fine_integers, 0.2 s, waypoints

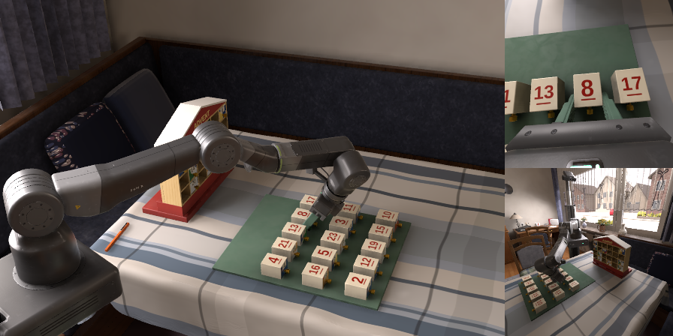R 714 -246 28, -17 50 -85, 94 33 0, 45. Base. Camera -463 -1225 1134, 60 61 -52, 69 -72 -5
71424,-24641,2838,-15368,-21596,-4420,4493,0,0,0

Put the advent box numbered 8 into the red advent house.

71495,-24634,2843,-15364,-21596,-4429,4095,-16,-1,0
